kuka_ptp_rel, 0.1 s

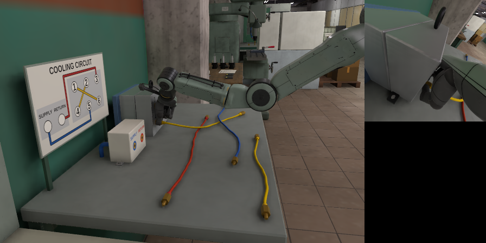R joints -35 48 56 -34 -84 82, 765 354 882, 17 17 -97, 71 -70 0, 3, tips 20 40 128, 24 72 130, 8 54 75, -13 52 67. Torso joints 581. Base. Camera -286 990 1277, 77 -56 -30, -59 -80 -3

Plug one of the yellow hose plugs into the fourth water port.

PTP_REL {A1 0.08, A2 -0.16, A3 0.31, A4 0.05, A5 -0.09, A6 -0.15}
GRIP(0.0)
SET_thumb({thumb_x -0.9, thumb_y -6.1, thumb_z 2.0})
SET_index({index_x -1.0, index_y 5.0, index_z 3.0})
